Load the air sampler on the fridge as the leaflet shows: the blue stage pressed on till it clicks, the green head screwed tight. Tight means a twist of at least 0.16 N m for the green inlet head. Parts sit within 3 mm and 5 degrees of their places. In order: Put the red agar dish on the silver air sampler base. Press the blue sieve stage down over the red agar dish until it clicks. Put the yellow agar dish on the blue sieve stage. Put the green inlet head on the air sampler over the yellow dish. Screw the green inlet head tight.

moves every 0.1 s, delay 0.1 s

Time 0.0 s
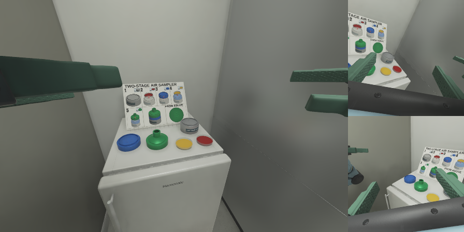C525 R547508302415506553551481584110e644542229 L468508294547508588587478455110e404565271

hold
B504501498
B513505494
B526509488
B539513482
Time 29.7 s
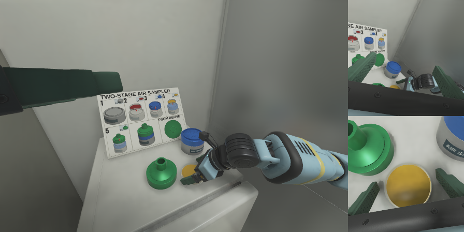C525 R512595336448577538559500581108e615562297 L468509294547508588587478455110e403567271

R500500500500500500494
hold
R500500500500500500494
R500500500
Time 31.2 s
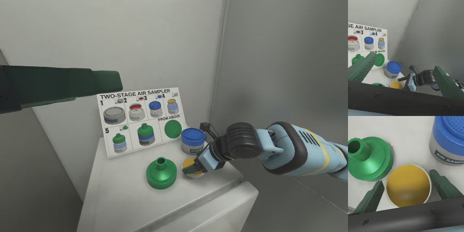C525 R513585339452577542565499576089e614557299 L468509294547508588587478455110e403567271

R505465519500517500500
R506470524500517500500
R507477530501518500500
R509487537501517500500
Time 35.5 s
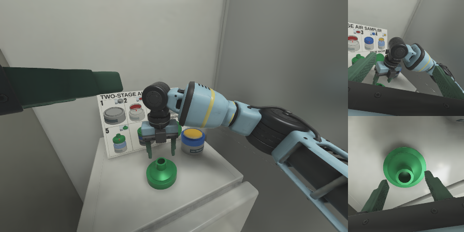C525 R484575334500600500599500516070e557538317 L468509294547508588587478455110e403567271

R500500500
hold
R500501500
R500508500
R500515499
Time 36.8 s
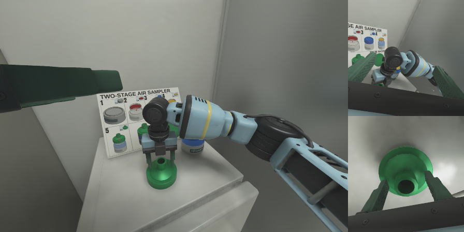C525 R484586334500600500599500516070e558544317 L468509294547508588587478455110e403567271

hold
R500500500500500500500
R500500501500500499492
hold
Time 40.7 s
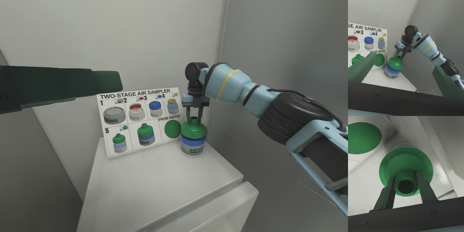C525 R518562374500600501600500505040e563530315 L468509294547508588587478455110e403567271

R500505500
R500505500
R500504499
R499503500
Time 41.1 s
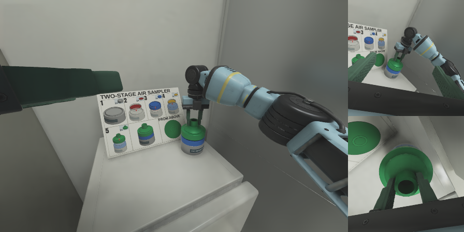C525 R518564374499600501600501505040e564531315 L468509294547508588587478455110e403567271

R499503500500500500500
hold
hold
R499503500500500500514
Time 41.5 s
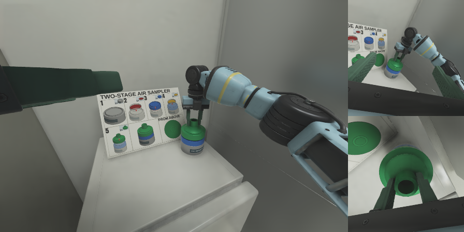C525 R518564374499600501600501505040e565531315 L468509294547508588587478455110e403567271

R499503500500500500512
hold
hold
hold
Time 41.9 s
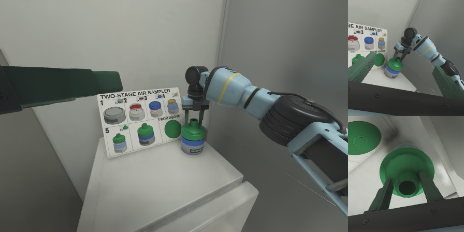C525 R518565374499600501600501505052e565531315 L468509294547508588587478455110e403567271

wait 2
R500499500500497499500
R501499500500493499500
R501499500500489500500
R501499500500486500500
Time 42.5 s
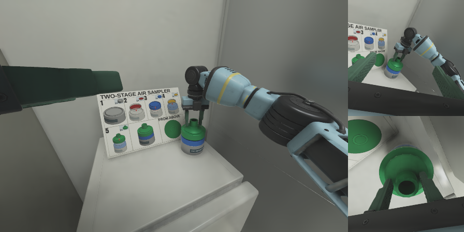C525 R518565374500600501600500510052e564531315 L468509294547508588587478455110e403567271

R500499500500485500500
R500499500500486500500
R500500500499487500500
R501500500499489500500
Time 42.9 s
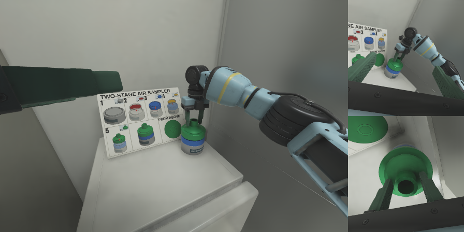C525 R518565374500600501595500530052e565531315 L468509294547508588587478455110e403567271

R500499500500493500500
R500499499501496500500
R500499499500498500500
hold
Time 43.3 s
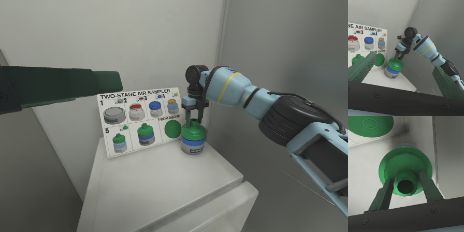C525 R518564374500600501591500542052e565532316 L468509294547508588587478455110e403567271

R500500501500500500500
R500500501500500500497
R500500500
R500500500500500500497
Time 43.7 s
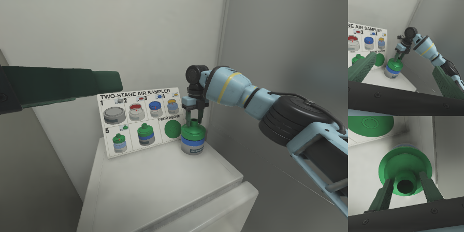C525 R518564374500600501591500542050e564531316 L468509294547508588587478455110e403567271

R500501500500500500497
R500501500500500500497
R500500500500500500497
R500499500500500500497
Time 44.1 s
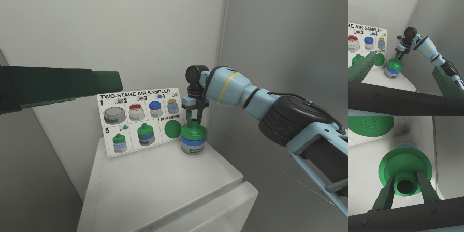C525 R518564374500600501591500542044e564532316 L468509294547508588587478455110e403567271

R500500500500500500497
R500500500500500500497
R500500500500500500497
R500500500500500500497
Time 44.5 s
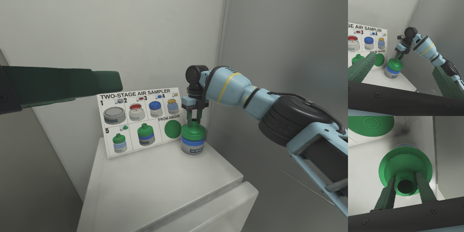C525 R518564374500600501591500542038e564532316 L468509294547508588587478455110e403567271

R501500500500500500497
hold
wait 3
R501501500500514500500
R501501500500529500500e501497499
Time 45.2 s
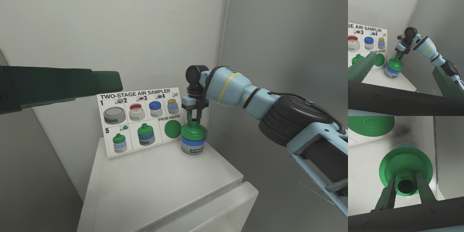C525 R518564374499600501591500542037e565532316 L468509294547508588587478455110e403567271

R501501500500542499500
R501502500500550499500
R501502500500554499500
R501503500500555499500e501498499
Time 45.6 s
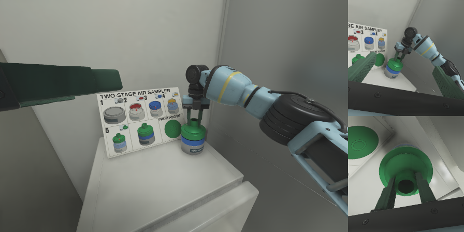C525 R518564374499600500599501486037e565531315 L468509294547508588587478455110e404566271

R501503500500554499500
R501503500500554499500
R500503500500554500500
R500502500500554500500
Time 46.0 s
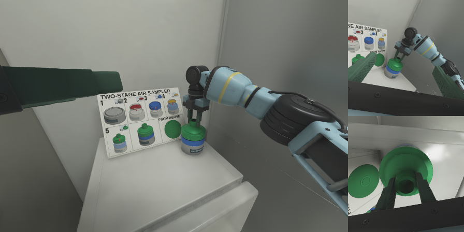C525 R518565374499600501557501418037e565531315 L468509294547508588587478455110e403567271

R500502500500554500500e499498501
R500502501500554500500
R500502501500555500500
R500502501500555500500e500499500
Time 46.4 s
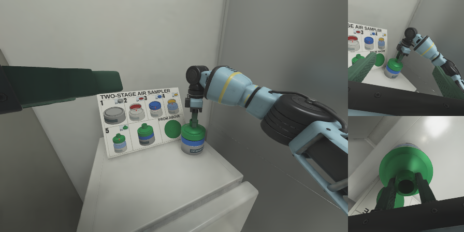C525 R518565374499600501479500402037e565531315 L468509294547508588587478455110e403567271

R500502501500554500500
R500502501500554500500
R500502501500554500500e501498499
R500502501500554500500
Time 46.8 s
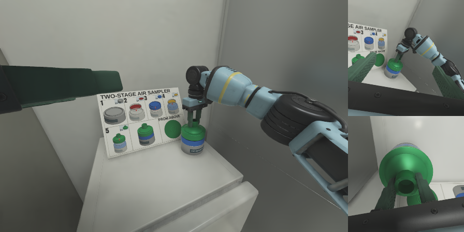C525 R518565374499600500414499449037e565531315 L468509294547508588587478455110e403567271

R500502501500554500500
R501502501500555500500
R501502501500555500500e502498499
R501502501501554500500
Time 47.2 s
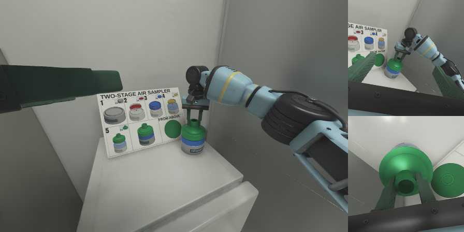C525 R518565374499600500404499528037e565530315 L468509294547508588587478455110e403567271

R501502501501554500500
R501502501500554500500e500499500
R501502501500555500500
R501502501501553500500
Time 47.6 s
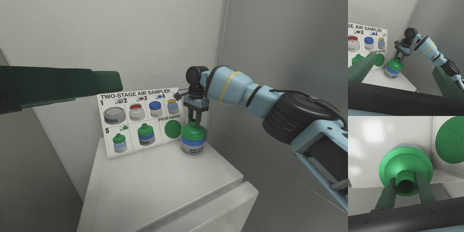C525 R518565374499600501455499589037e565529315 L468509294547508588587478455110e403567271

R501502501501548500500e501497500
R501502501500539500500
R501502501500523500500
hold
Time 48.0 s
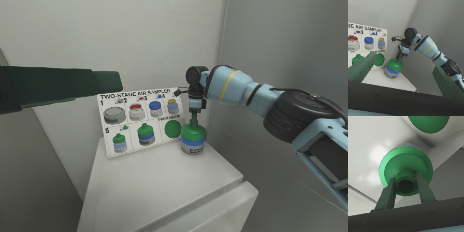C525 R518565374499600501524500597037e565528315 L468509294547508588587478455110e403567271

hold
hold
R500500500500500500500
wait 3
R500500500500500500515
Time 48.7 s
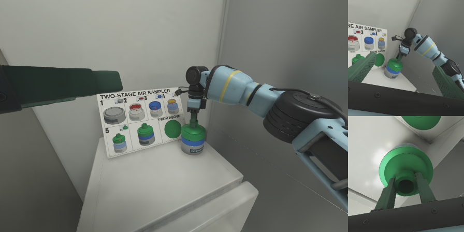C525 R518565374499600501531500595037e565528315 L468509294547508588587478455110e403567271

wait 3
R500500500
hold
hold
R501501501501477500500
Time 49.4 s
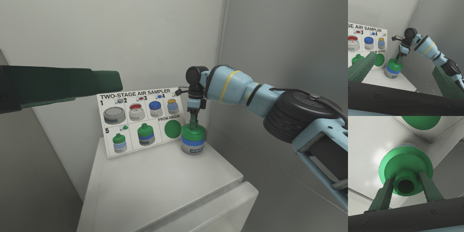C525 R518565374499600501531500595052e565528315 L468509294547508588587478455110e403567271

R501501501501454500500
R500501501500446499500
R499500500500446500500e499499500
R499500500500446500500
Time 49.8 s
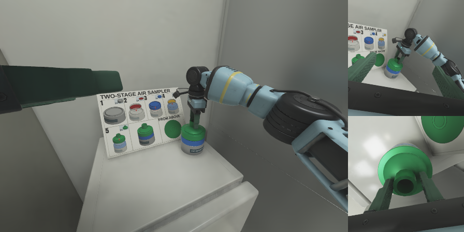C525 R518565374499600501478498597052e566530315 L468509294547508588587478455110e403567271

R501499500500445500500
R500500500500445500500
R500500500500446500500e500500500
R500500500500446500500
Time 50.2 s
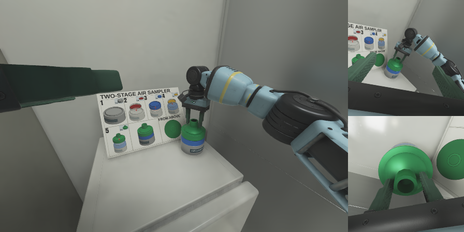C525 R518565374498600501413498550052e566530315 L468509294547508588587478455110e403566271

R500500500500446500500
R500501499500445500500
R500500500500445500500e500499499
R500500500500446499500
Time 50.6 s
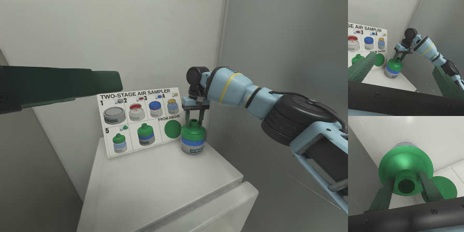C525 R518565374498600500404498471052e566531315 L468509294547508588587478455110e403567271

R500499500500446500500
R500500500500446500500
R501500500500446500500
R500500500500446500500e498497500
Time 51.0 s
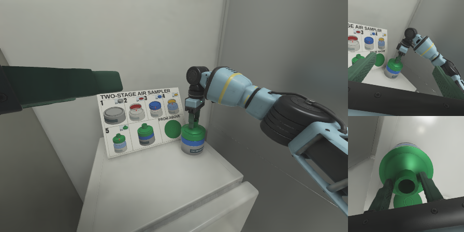C525 R518565374498600500456499410052e565531315 L468509294547508588587478455110e403567271

R500500500500445500500
R499500500500445500500
R500500500501446500500
R500500500500446500500
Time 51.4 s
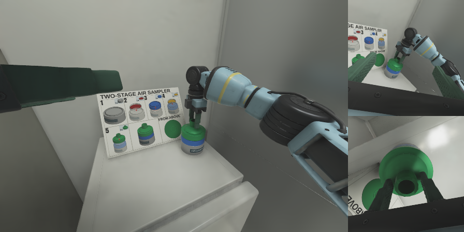C525 R518565374499600499536500407052e564531315 L468509294547508588587478455110e403567271

R501500500500447500500e499499501
R500501500500457500500
R500500500500470500500
R500500500500484500500
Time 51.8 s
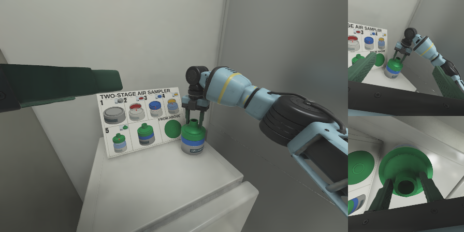C525 R518565374500600500590500456052e565531315 L468509294547508588587478455110e403566271

hold
R500500500500499500500
hold
hold
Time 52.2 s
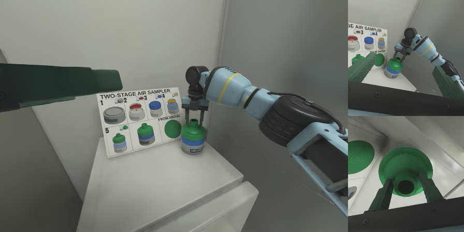C525 R518565374500600500595500470052e565532315 L468509294547508588587478455110e403566271

hold
R500499500500500500495
hold
R499499500500500500495
R499500500500500500495
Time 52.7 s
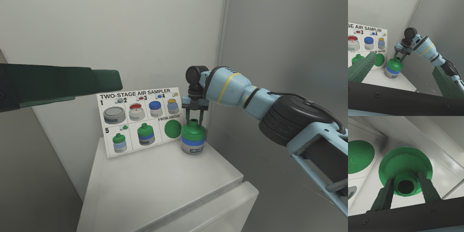C525 R518565374500600500595500470046e564531315 L468509294547508588587478455110e403566271

hold
R500500500500500500495
hold
R500500500500500500495
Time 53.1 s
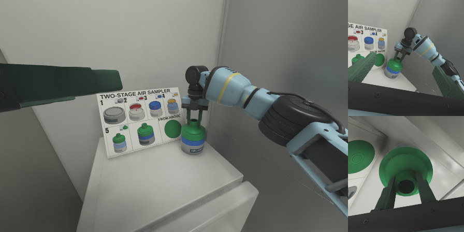C525 R518565374500600500595501470037e564531315 L468509294547508588587478455110e403566271

hold
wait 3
R500501500500514500500
R500501500500530500500
R500502500500542500500e502497499
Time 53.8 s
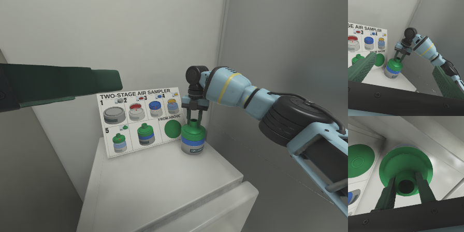C525 R518565374499600500590501456037e565532316 L468509294547508588587478455110e403566271

R500502500500549499500
R500502500500553499500
R500502500500554499500
R500503500500554499500e501499499
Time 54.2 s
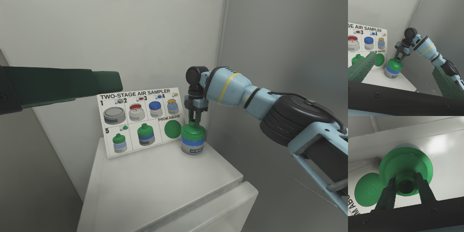C525 R518565374499600500536501407037e565531316 L468509294547508588587478455110e403567271

R500503500500555499500
R500503501500554500500
R500503501500554500500
R500503501500554500500e500499500
